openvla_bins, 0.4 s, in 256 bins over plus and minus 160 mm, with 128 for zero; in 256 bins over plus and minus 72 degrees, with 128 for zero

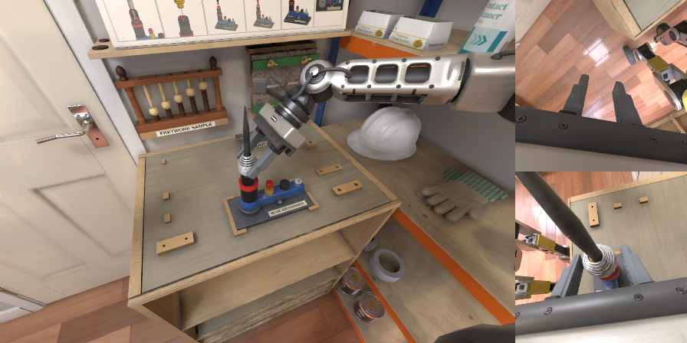R -22 -18 434, -65 71 28, -40 -63 67, 53. L -363 89 240, 0 72 70, 85 37 -38, 35. Base. Head -13 44. Camera 470, 0 -72 -69

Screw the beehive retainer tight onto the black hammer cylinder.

128 128 128 128 81 83 123 128 128 128 128 128 128 81 128 128 128 128 128
